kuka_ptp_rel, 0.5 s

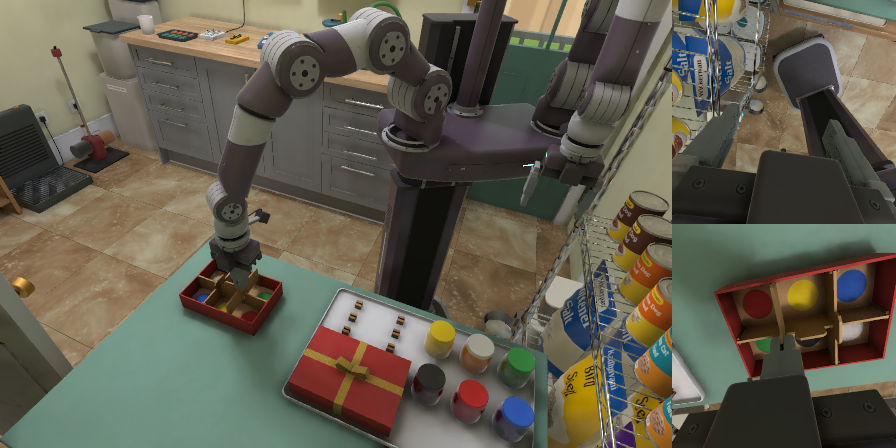R joints 72 49 36 70 0 25 -38, 193 -594 85, 0 1 -100, -56 -83 0, 2. L joints -32 7 16 139 0 18 -3, 252 68 277, -1 0 -100, -56 -83 0, 94. Torso joints 836. Base. Camera 794 -519 738, -75 17 -64, 19 98 4

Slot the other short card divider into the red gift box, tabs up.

R: PTP_REL {A1 0.06, A2 1.63, A3 -0.09, A4 -1.14, A5 0.01, A6 -0.38, A7 -0.07}
R: GRIP(0.0)
L: PTP_REL {A1 -0.08, A2 0.04, A3 -0.01, A4 -0.05, A5 -0.04, A6 0.03, A7 0.12}
